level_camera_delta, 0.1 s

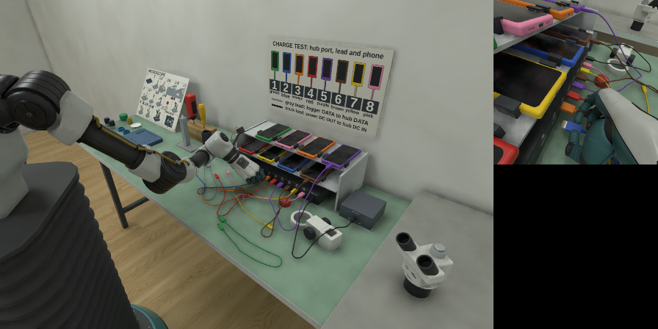R 17 672 975, 29 90 32, 73 0 -68, 4, tips 17 33 107, 19 59 108, 7 45 63, -10 43 56, -22 42 51. Base. Camera 1442, -2 52 85, 100 4 0

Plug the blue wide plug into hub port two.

R500500500500500500496t502513493i502487493m500500499r500500500l500500500 B500500500
